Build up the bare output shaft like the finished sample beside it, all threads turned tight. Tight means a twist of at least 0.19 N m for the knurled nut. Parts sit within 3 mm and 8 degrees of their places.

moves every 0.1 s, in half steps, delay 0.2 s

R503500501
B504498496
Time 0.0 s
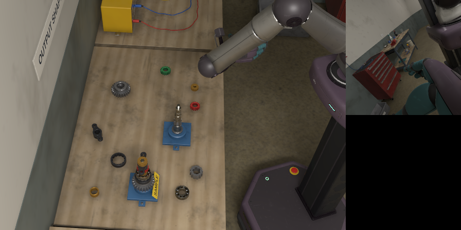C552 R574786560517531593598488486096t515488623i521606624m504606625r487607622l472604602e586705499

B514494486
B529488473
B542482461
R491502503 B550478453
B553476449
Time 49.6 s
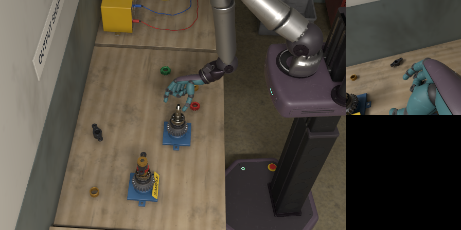C552 R507833517464571440415501552042t515508624i515586625m506543574r490541563l478540557e542713551

R386556439498490501500
R385562449498488501500r500499501l500499501
R383566453497486502500
R385566449498484504500
R388568446498482504500
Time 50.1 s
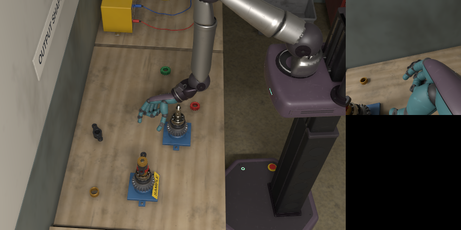C552 R484844503468570436411501545042t515508624i515586625m506543574r490540566l479539560e533725544

R392568438499482503500
R396566429498482501500
R400566424497484502500e475606464
R404566419497484502500
R410566417497486502500
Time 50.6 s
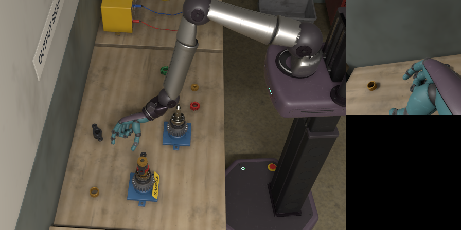C552 R461859489476569431406501533042t515508624i515586625m506543574r490540566l478539560e527745540

R416564418499488503500
R430556431499492503500
R450544447
R471526469
R487512487500500500500
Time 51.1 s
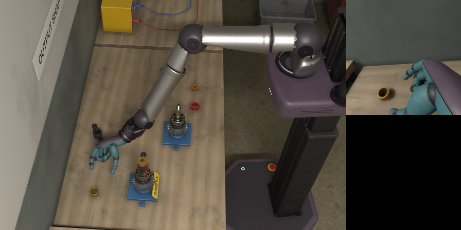C552 R443872472481567428403500525042t515508624i515586625m506543574r490540566l478539560e525768532

hold
hold
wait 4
R504496502
hold
R504496502
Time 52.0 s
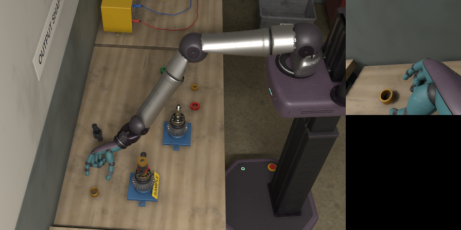C552 R442873471482567428403500525042t515508624i515586625m506543574r490540566l478539560e526771530

hold
hold
R501506490t500505500i500495500
R497516476
R492530458498500501500i500495500
R489540448t500503500i500495500
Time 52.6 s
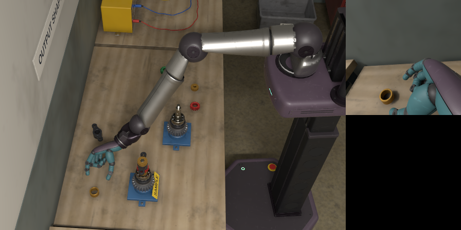C552 R442874470482567428403500525036t515511624i515582625m506543574r490540566l478539560e526772529

R490540450t500503500i500495500
R492534460t500503500i500495500
R495520477t500504500i500495500
Rt500504500i500495500
Rt500504500i500495500
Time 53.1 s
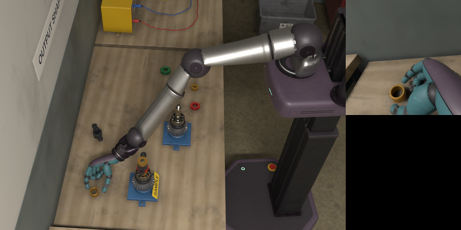C552 R440882460482567428403500525028t515516624i515575625m506543574r490540566l478539560e529785521

Rt500504500i500495500
Rt500504500i500495500
R503498501t500504500i500494500
Rt500504500i500494500
Ri500496499
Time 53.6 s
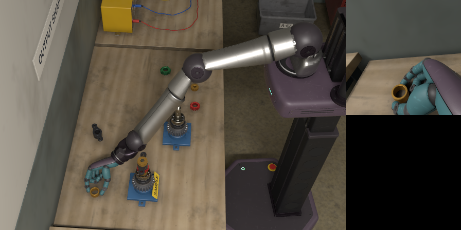C552 R439882460481567428403500525019t515521624i515568626m506543574r490540566l478539560e529785521

Rt500511498i501489497m500500498r500500498l500501498
Rt501519495i502483494m500500497r500500497l501500497
R505488504t501521494i503481493m500500497r500500497l501501497
R505472508t501522494i503480493m500500497r500500497l501501497
R515450524m500500497r500500497
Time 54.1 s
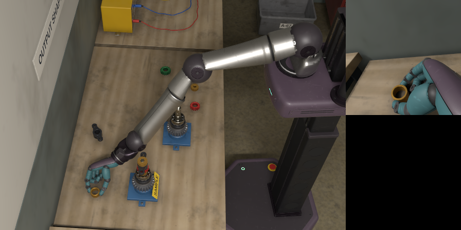C552 R439882460481567428403500525017t515523624i515566625m506544572r490540563l479539557e529785521

R529434546500502500500m500500497r500500497l500500498
R544424569m500500497r500500497l500500498
R556422585500502500500
R568424592i503480494m500500497r500501498l500501498
R575426592
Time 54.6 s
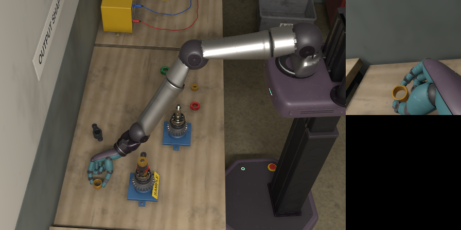C552 R444872467480567428403499526017t515523624i515565625m506544567r490540559l479540554e525766529

R580426589497500499500m500500497r499501498l500501498
R584426584497502499500
R590426578497504499500e524402553
R592426572498508501500m500501499r500502499e528402541
R596426567500510500500
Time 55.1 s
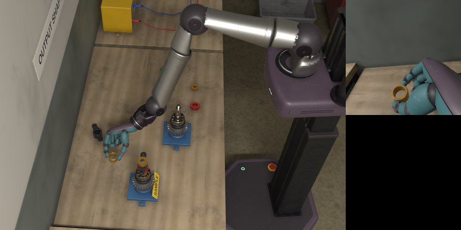C552 R461855488479566428404500528017t515523624i515566625m507544563r490541556l478541551e528744544

R600428565500514500500
R604434564500516500500
R608440567499520498500
R610446566499522498500
R610452570500524500500
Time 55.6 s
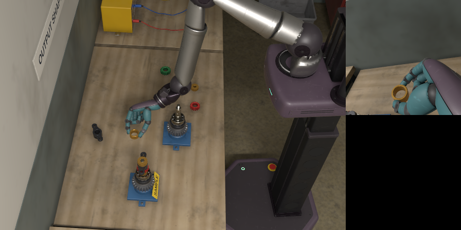C552 R479842500472567431407499537017t515523624i515566625m507545563r490543556l478541551e535725550

R611460572500522500500
R612468576500522500500
R605476573498518501500
R595484568498514501500
R577492555498510501500
